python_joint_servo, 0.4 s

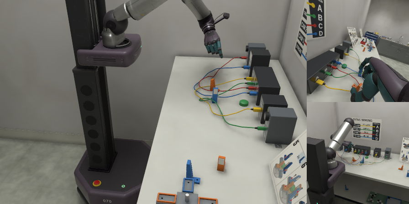R joints 8 58 52 98 87 -99 -7, 561 58 160, 40 -25 -88, -2 -97 26, 40, tips 15 9 116, 15 85 116, 7 44 74, -10 40 66, -22 40 59. Torso joints 716. Base. Camera 478 -1340 718, -16 85 -51, 99 17 -3
arm.servo_j([0.145, 1.018, 0.908, 1.707, 1.522, -1.730, -0.118])
arm.gripper.move(0.040)
arm.move_thumb(0.015, 0.009, 0.116)
arm.move_index(0.015, 0.085, 0.116)
arm.move_middle(0.007, 0.044, 0.074)
arm.move_ring(-0.010, 0.040, 0.066)
arm.move_little(-0.022, 0.040, 0.059)
torso.move(0.716)
base.move(0.000, 0.000, 0.000)

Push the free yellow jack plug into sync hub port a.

arm.servo_j([0.158, 0.979, 0.921, 1.770, 1.562, -1.738, -0.090])
arm.move_thumb(0.014, 0.010, 0.115)
arm.move_index(0.016, 0.084, 0.116)
arm.move_little(-0.021, 0.039, 0.059)
